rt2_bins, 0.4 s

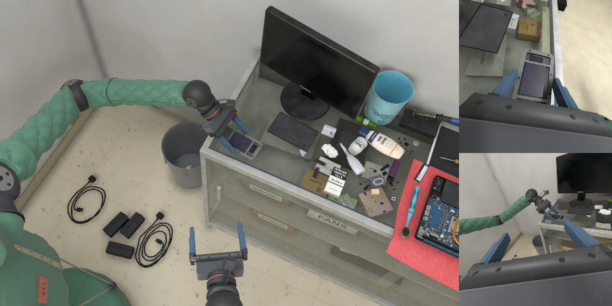R 612 -60 983, 23 95 -19, 97 -24 -1, 110. L 798 268 791, 46 -58 -67, -78 -63 0, 71. Camera 492 -436 2156, 17 43 -88, 94 -33 2

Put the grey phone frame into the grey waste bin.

0 128 127 128 128 128 128 0 110 191 171 129 131 132 113
